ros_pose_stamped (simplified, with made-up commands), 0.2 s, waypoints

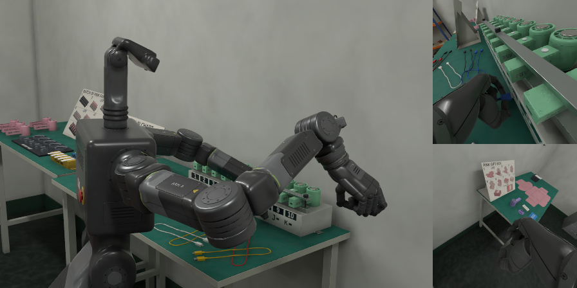R 470 -433 324, 15 26 -96, 65 -75 -10, 14, tips 17 27 106, 17 67 108, 6 44 75, -10 40 66, -22 39 60. L 568 300 23, 39 14 -91, 28 -96 -3, 2, tips 17 -37 105, 19 -63 108, 6 -46 62, -11 -43 56, -22 -42 51. Base. Camera -223 -1428 776, 32 91 -25, 94 -33 1
right_pose: {position: {x: 0.4701, y: -0.4326, z: 0.3237}, orientation: {x: -0.930, y: -0.337, z: -0.114, w: 0.096}}
right_gripper: {position: 0.0139}
right_thumb: {thumb_x: 0.0174, thumb_y: 0.0267, thumb_z: 0.1062}
right_index: {index_x: 0.0174, index_y: 0.0674, index_z: 0.1078}
right_middle: {middle_x: 0.0063, middle_y: 0.0438, middle_z: 0.0745}
right_ring: {ring_x: -0.0102, ring_y: 0.0402, ring_z: 0.0657}
right_little: {little_x: -0.0216, little_y: 0.0389, little_z: 0.0597}
left_pose: {position: {x: 0.5681, y: 0.2997, z: 0.0227}, orientation: {x: -0.969, y: -0.134, z: -0.205, w: 0.042}}
left_gripper: {position: 0.0022}
left_thumb: {thumb_x: 0.0168, thumb_y: -0.0371, thumb_z: 0.1046}
left_index: {index_x: 0.0192, index_y: -0.0631, index_z: 0.1077}
left_middle: {middle_x: 0.0064, middle_y: -0.0456, middle_z: 0.0624}
left_ring: {ring_x: -0.0106, ring_y: -0.0428, ring_z: 0.0558}
left_little: {little_x: -0.0218, little_y: -0.0418, little_z: 0.0509}
base: {forward: 0.0000, left: 0.0000, turn_left: 0.000}

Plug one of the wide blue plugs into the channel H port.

right_pose: {position: {x: 0.4712, y: -0.4328, z: 0.3231}, orientation: {x: -0.930, y: -0.336, z: -0.113, w: 0.096}}
right_thumb: {thumb_x: 0.0174, thumb_y: 0.0268, thumb_z: 0.1065}
right_index: {index_x: 0.0178, index_y: 0.0670, index_z: 0.1077}
right_middle: {middle_x: 0.0063, middle_y: 0.0431, middle_z: 0.0745}
right_ring: {ring_x: -0.0104, ring_y: 0.0407, ring_z: 0.0655}
right_little: {little_x: -0.0212, little_y: 0.0391, little_z: 0.0598}
left_pose: {position: {x: 0.5713, y: 0.2993, z: 0.0238}, orientation: {x: -0.970, y: -0.130, z: -0.203, w: 0.040}}
left_gripper: {position: 0.0000}
left_thumb: {thumb_x: 0.0218, thumb_y: -0.0561, thumb_z: 0.0926}
left_index: {index_x: 0.0222, index_y: -0.0421, index_z: 0.0948}
left_middle: {middle_x: 0.0065, middle_y: -0.0451, middle_z: 0.0627}
left_ring: {ring_x: -0.0099, ring_y: -0.0429, ring_z: 0.0567}
left_little: {little_x: -0.0213, little_y: -0.0418, little_z: 0.0510}
base: {forward: 0.0004, left: -0.0006, turn_left: 0.000}
